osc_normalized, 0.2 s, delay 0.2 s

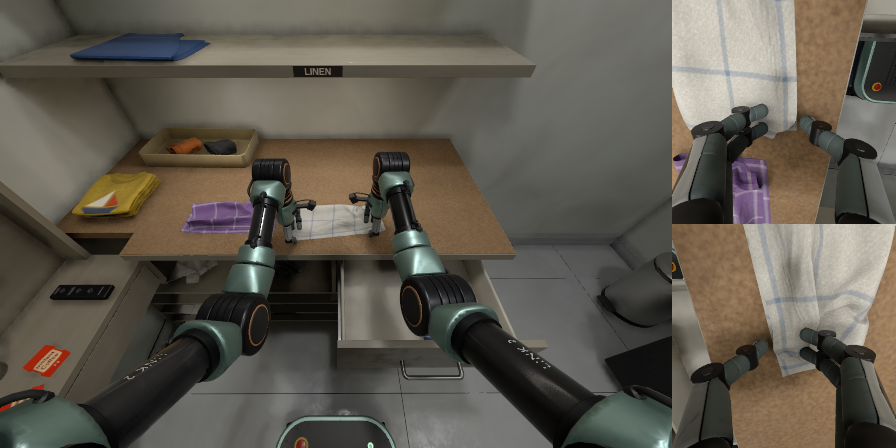R 646 -107 819, 9 9 -99, 100 -1 9, 35, tips 0 -26 145, 12 25 147, -12 25 147. L 620 124 819, 9 -9 -99, -100 0 -9, 35, tips 0 26 145, 12 -25 146, -12 -26 147. Base. Head 0 48. Camera 131 0 1402, 67 0 -74, 0 -100 0

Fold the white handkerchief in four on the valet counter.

[-0.017, 0.000, -0.004, 0.000, 0.000, 0.000, 0.61, 0.000, 0.012, -0.005, 0.000, -0.006, 0.000, 0.000, -0.006, 0.000, -0.016, 0.000, -0.005, 0.000, 0.000, 0.000, 0.60, 0.000, -0.006, 0.000, 0.000, 0.006, 0.000, 0.000, 0.006, 0.000, 0.000, 0.000, 0.000, 0.000, 0.000]
